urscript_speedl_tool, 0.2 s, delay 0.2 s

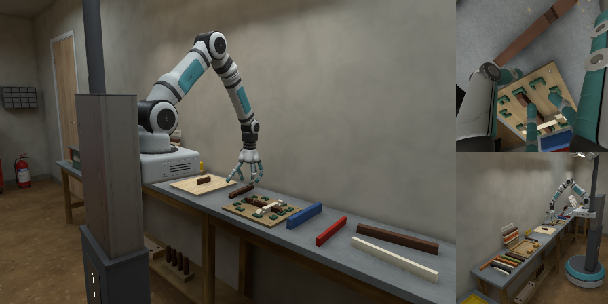R 103 387 1286, 0 100 -1, 78 0 -63, 58, tips 0 -37 146, 112 -37 129, 22 30 146, -22 30 147, -112 -37 130. Base. Camera 484, 0 19 98, 100 -1 0

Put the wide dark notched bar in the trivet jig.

speedl(in_tool([0.072, -0.104, 0.062, -0.02, -0.02, -0.02]), a=5)
rq_move(161)
set_thumb([0.000, 0.000, 0.000])
set_index([0.000, 0.000, 0.000])
set_middle([0.000, 0.000, 0.000])
set_ring([0.000, 0.000, 0.000])
set_little([0.000, 0.000, 0.000])
set_base([0.000, 0.000, 0.00])
